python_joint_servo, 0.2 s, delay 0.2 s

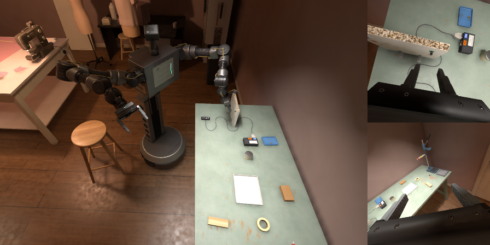R joints 37 126 -31 138 -22 -18 -48, 441 -505 511, 93 -6 -37, -8 -100 -3, 110. L joints 105 18 -123 93 -71 -10 -159, 621 243 201, 33 26 -91, 61 -79 0, 44. Torso joints 798. Base. Camera 1049 -837 1247, -43 51 -74, 76 65 0
right.servo_j([0.648, 2.204, -0.537, 2.414, -0.387, -0.313, -0.841])
right.gripper.move(0.110)
left.servo_j([1.840, 0.319, -2.138, 1.624, -1.237, -0.174, -2.775])
left.gripper.move(0.044)
torso.move(0.798)
base.move(0.000, 0.000, 0.000)

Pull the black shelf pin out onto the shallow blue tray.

right.servo_j([0.649, 2.205, -0.537, 2.415, -0.387, -0.313, -0.840])
left.servo_j([1.790, 0.317, -2.162, 1.531, -1.188, -0.186, -2.844])
left.gripper.move(0.033)
